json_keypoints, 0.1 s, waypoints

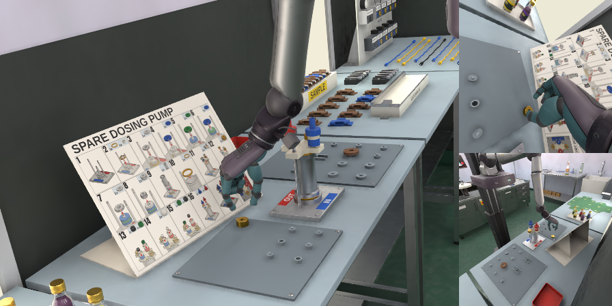R 564 171 874, 11 -11 -99, 71 70 0, 18, tips 15 24 125, 15 70 125, 7 43 74, -10 40 66, -22 39 59. Base. Camera -12 1119 1369, 50 -80 -32, -86 -49 -13
{"arm": {"points": [551.4, 184.3, 992.7, 550.7, 157.4, 874.2, 577.8, 184.1, 874.1], "thumb": [14.9, 23.6, 124.7], "index": [14.9, 70.2, 125.5], "middle": [6.6, 43.1, 74.1], "ring": [-9.7, 40.3, 65.9], "little": [-21.6, 39.2, 59.3]}, "base": [0.0, 0.0, 0.000]}

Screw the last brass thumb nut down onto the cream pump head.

{"arm": {"points": [546.9, 186.2, 980.8, 552.2, 152.0, 864.1, 581.3, 180.7, 864.2], "thumb": [14.9, 21.6, 124.7], "index": [14.9, 72.2, 125.5], "middle": [6.6, 43.3, 74.3], "ring": [-9.7, 40.3, 66.1], "little": [-21.5, 39.2, 59.4]}, "base": [0.0, -0.1, 0.000]}
